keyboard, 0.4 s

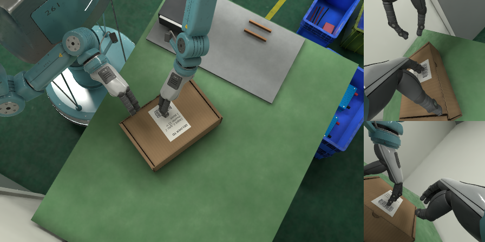R -143 1227 308, 35 82 -46, 49 -57 -66, 25, tips 15 27 124, 21 67 125, 4 67 125. L -25 1307 358, 10 100 -1, 54 -5 84, 96, tips 15 13 123, 21 -106 124, 5 -107 125. Base. Camera 1408, 0 98 21, 100 0 0

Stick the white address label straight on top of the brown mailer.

L> a6 f2 w7 j1 middle 0 1 0
